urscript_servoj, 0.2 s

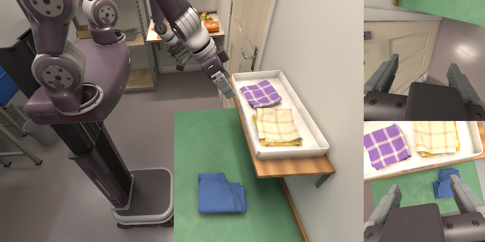R joints -14 20 11 121 77 -12 -65, 495 -122 1264, 54 -7 -84, -3 -100 6, 90. L joints 39 18 64 96 -39 -29 -89, 375 353 1081, 51 1 -86, -86 0 -51, 90. Torso joints 982. Base. Camera 371 -630 1653, -4 68 -73, 100 -2 -7
servoj([-0.2513, 0.3455, 0.1869, 2.1138, 1.3487, -0.2055, -1.1320]) # right
rq_move(10) # right
servoj([0.6761, 0.3151, 1.1197, 1.6693, -0.6861, -0.5066, -1.5531]) # left
rq_move(11) # left
set_torso([0.982])
set_base([0.000, 0.000, 0.0000])

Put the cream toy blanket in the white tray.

halt
